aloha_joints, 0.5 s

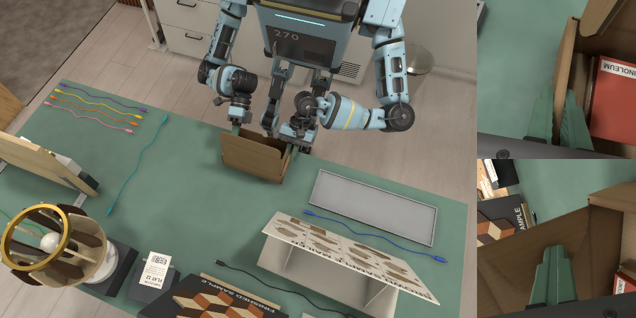R joints 58 14 -41 117 2 -88 127, 575 -79 998, 83 12 -54, -54 -8 -84, 0. L joints 75 30 -68 117 25 -94 71, 520 105 910, 62 -1 -79, -1 -100 0, 9. Torso joints 446. Base. Camera 1051 191 1913, -41 -22 -88, -38 92 -6
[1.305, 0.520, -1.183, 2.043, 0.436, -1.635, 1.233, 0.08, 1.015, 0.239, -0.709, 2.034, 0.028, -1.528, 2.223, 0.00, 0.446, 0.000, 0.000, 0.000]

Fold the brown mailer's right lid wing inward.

[1.306, 0.523, -1.183, 2.045, 0.440, -1.629, 1.224, 0.00, 1.073, 0.211, -0.686, 1.906, 0.119, -1.473, 2.152, 0.00, 0.446, 0.000, 0.000, 0.000]
